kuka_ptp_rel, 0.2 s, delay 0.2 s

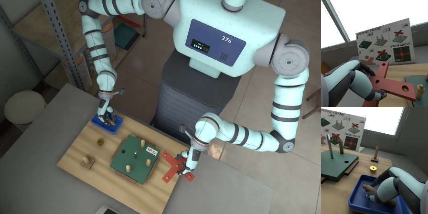R joints 13 70 -61 110 -11 -27 136, 357 -271 51, 13 53 -84, 97 -23 0, 6, tips 13 25 104, 13 51 106, 5 36 57. L joints 30 34 -54 122 34 -106 143, 425 82 173, 25 -40 -88, -85 -53 0, 25, tips 13 -12 105, 12 -63 106, 5 -37 56. Torso joints 337. Base. Camera 677 43 1041, -45 -14 -88, -46 88 10

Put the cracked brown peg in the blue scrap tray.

R: GRIP(12.0)
R: SET_thumb({thumb_x -0.1, thumb_y -1.5, thumb_z 0.0})
R: SET_index({index_x 0.0, index_y 2.8, index_z -0.1})
L: GRIP(10.2)
